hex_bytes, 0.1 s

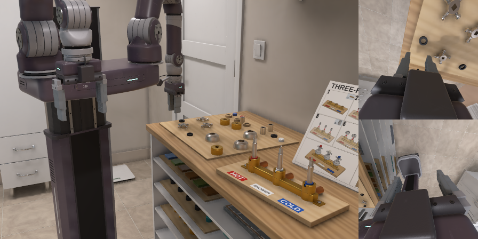R -235 231 845, 0 100 0, -77 0 -64, 94. L -25 421 1565, -1 100 -1, 53 0 -85, 42. Base. Camera 491, 0 29 96, 100 1 0

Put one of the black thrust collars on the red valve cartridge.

8027FA7FF80080080000086D81A8708008008008EE800800800
